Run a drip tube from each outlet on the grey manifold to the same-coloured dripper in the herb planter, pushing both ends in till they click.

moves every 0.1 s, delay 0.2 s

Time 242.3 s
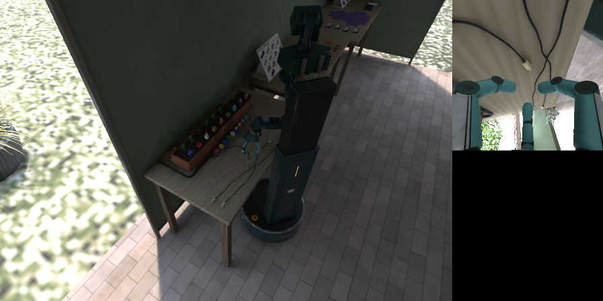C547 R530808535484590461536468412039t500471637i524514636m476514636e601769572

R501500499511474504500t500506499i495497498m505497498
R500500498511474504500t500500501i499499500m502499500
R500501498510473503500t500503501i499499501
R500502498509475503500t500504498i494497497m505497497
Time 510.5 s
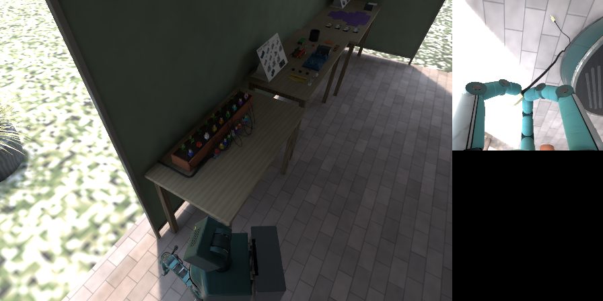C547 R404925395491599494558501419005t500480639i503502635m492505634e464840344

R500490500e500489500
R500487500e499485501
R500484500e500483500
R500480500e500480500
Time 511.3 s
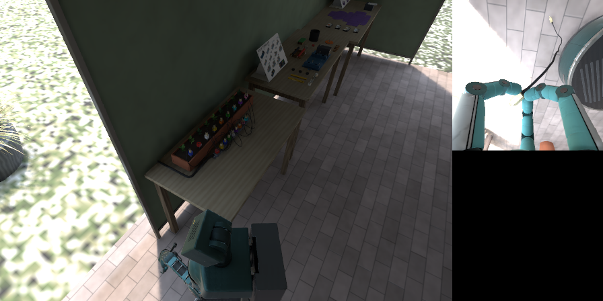C547 R404913395491599494558501419005t500480639i503502635m492505634e464830343

R500478500e500479500
R500479500e500479500
R500479500e500479500
R500480500e500479500
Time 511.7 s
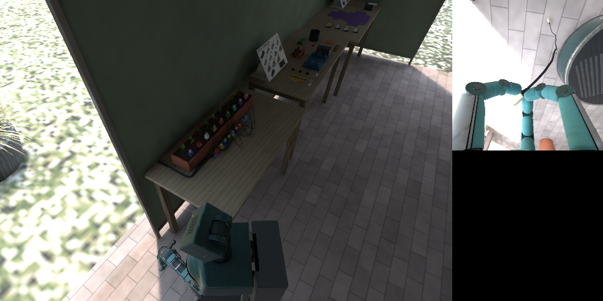C547 R404903395491599494558501419005t500480639i503502635m492505634e464822343

R500479500e500479500
R499479500e500479500
R499479500e500479500
R500479500e500479500
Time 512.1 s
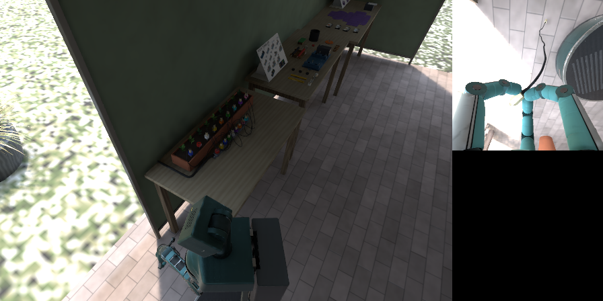C547 R404894395491599494558501419005t500480639i503502635m492505634e464813343

R500478500e500479500
R500479500e500479500
R500480500e500479500
R500480500e500479500
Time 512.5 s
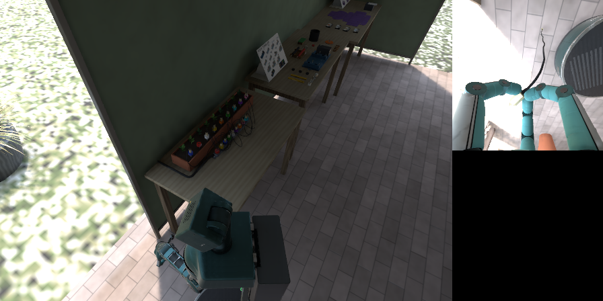C547 R403885395491599494558501419005t500480639i503502635m492505634e464804343

R500478500e500479500
R500478500e500479500
R500479500e500479500
R500480500e500479500
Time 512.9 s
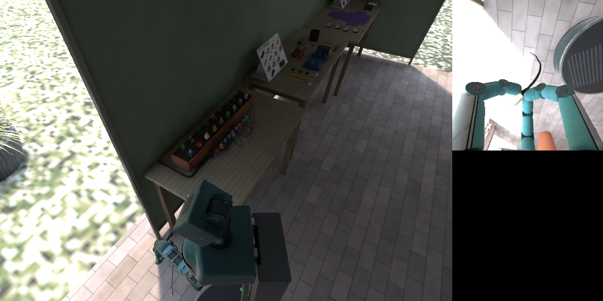C547 R403876395491599494558501419005t500480639i503502635m492505634e464795343

R500480500e500479500
R500478500e500479500
R500479500e500479500
R500479500e500479500
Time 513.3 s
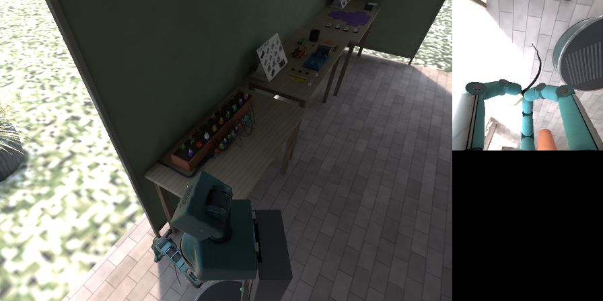C547 R403868395491599494558501419005t500480639i503502635m492505634e464786343

R500479500e500479500
R500479501e500479500
R500480500e500479500
R500479500e500479500
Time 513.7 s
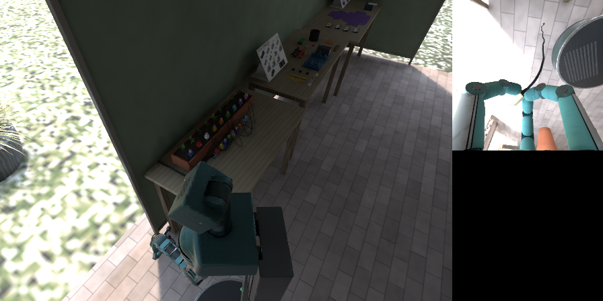C547 R403859395491599494558501419005t500480639i503502635m492505634e464778343

R500479500e500479500
R500479500e500479500
R500479500e500479500
R500478500e500479500
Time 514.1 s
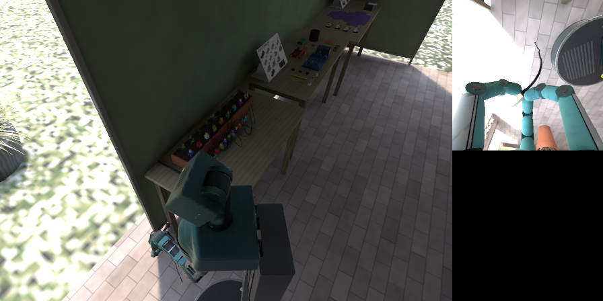C547 R403850395491599494558501419005t500480639i503502635m492505634e464769343

R500479500e500479500
R500480500e500479500
R500482500e499479501
R500484500e498478502
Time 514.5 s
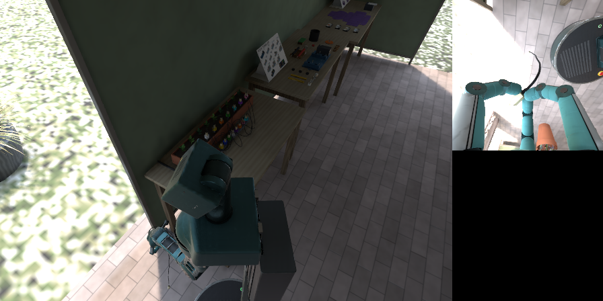C547 R403841395491599494558501419005t500480639i503502635m492505634e464760343

R500488500e498483502
R500493500e499490501
R500497500e501497500
R500498500
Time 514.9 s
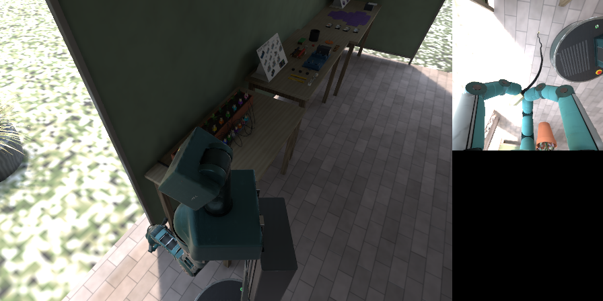C547 R403836395491599494558501419005t500480639i503502635m492505634e464751344

hold
hold
hold
hold
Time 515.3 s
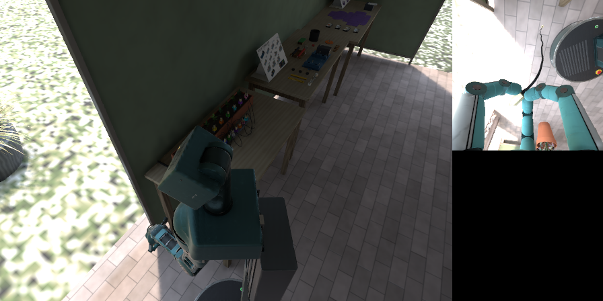C547 R403835395491599494558501419005t500480639i503502635m492505634e464751344

hold
hold
hold
R501486500501503499500
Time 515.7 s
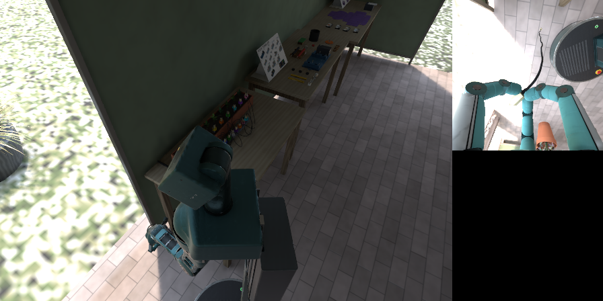C547 R403835395491599494558501419005t500480639i503502635m492505634e464751344

R501470499502507498500
R501454498504512497500
R503445498506515496500
R504439499509517497500
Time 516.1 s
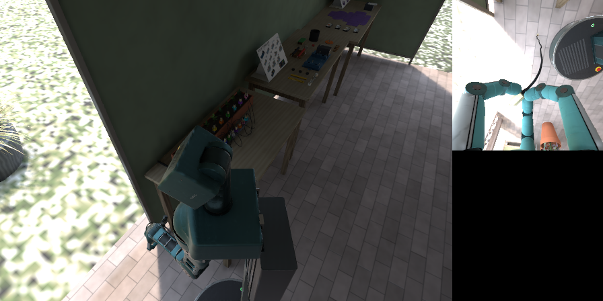C547 R404827395492600497553501415005t500480639i503502635m492505634e465751341

R504438499510518498500
R505439499511519499500
R505439500512520500500
R506439500513520502500
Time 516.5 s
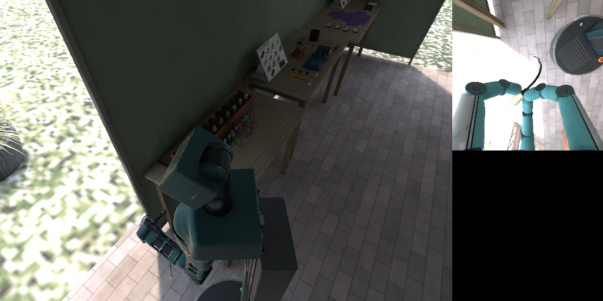C547 R406802395496599511530512405005t500480639i503502635m492505634e468752337

R507439500513520503500
R509439500513520504500
R510439501514520505500
R511440502514520506500
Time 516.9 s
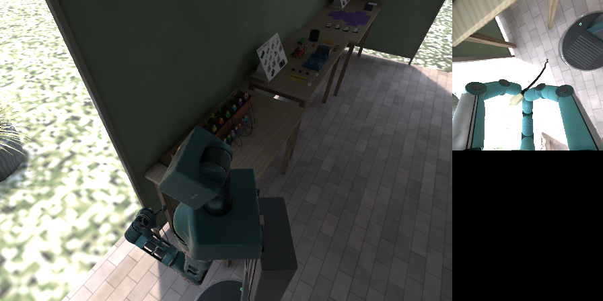C547 R409776395499595530502530405005t500480639i503502635m492505634e466752336

R512440502514520507500
R513440503515520508500
R515441503515520508500
R516441504515520509500
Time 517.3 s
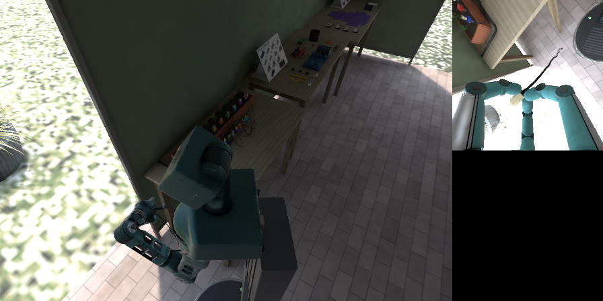C547 R414751396500587549471547417005t500480639i503502635m492505634e459751337

R517442505515520510500
R519443505516520510500
R521443505516520510500
R522444506516520510500
